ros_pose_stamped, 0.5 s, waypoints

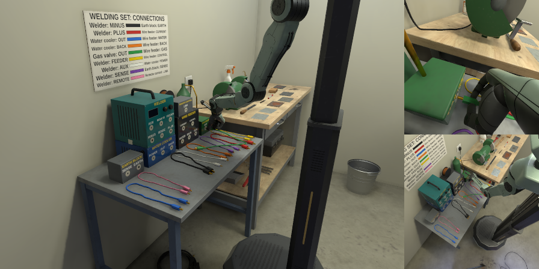R 581 -348 828, 36 13 -92, -18 -96 -21, 3, tips 21 40 128, 24 69 130, 8 54 75, -13 51 67. Base. Camera -163 1213 1480, 43 -83 -37, -89 -46 0
pose: {position: {x: 0.5806, y: -0.3477, z: 0.8278}, orientation: {x: -0.975, y: 0.106, z: -0.175, w: 0.088}}
gripper: {position: 0.0029}
thumb: {thumb_x: 0.0213, thumb_y: 0.0396, thumb_z: 0.1278}
index: {index_x: 0.0244, index_y: 0.0689, index_z: 0.1301}
middle: {middle_x: 0.0080, middle_y: 0.0542, middle_z: 0.0753}
ring: {ring_x: -0.0135, ring_y: 0.0514, ring_z: 0.0672}
base: {forward: 0.0000, left: 0.0000, turn_left: 0.000}

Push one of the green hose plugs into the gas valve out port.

pose: {position: {x: 0.5861, y: -0.3482, z: 0.8276}, orientation: {x: -0.975, y: 0.106, z: -0.175, w: 0.088}}
gripper: {position: 0.0000}
thumb: {thumb_x: 0.0253, thumb_y: 0.0628, thumb_z: 0.1149}
index: {index_x: 0.0297, index_y: 0.0467, index_z: 0.1156}
middle: {middle_x: 0.0080, middle_y: 0.0534, middle_z: 0.0759}
